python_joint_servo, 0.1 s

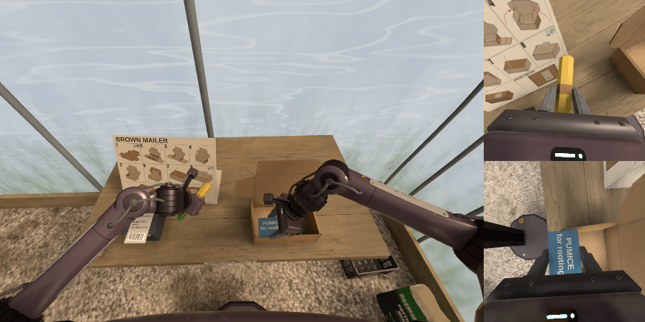R joints 46 48 -68 108 -69 -18 46, 395 -104 981, 0 35 -94, 100 -1 0, 59. L joints 8 40 -27 113 -48 -57 57, 488 163 994, 51 -11 -85, -50 -84 -19, 31. Torso joints 911. Base. Head 0 49. Camera 134 -3 1618, 65 0 -76, 0 -100 0
right.servo_j([0.797, 0.841, -1.184, 1.884, -1.203, -0.306, 0.805])
right.gripper.move(0.059)
left.servo_j([0.133, 0.692, -0.478, 1.966, -0.840, -0.991, 0.987])
left.gripper.move(0.031)
torso.move(0.911)
base.move(0.000, 0.000, 0.000)
head.move(0.000, 0.861)

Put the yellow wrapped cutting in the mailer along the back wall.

right.servo_j([0.798, 0.839, -1.184, 1.883, -1.204, -0.307, 0.807])
right.gripper.move(0.057)
left.servo_j([0.132, 0.693, -0.477, 1.966, -0.840, -0.989, 0.986])
left.gripper.move(0.029)
base.move(0.008, -0.029, 0.021)
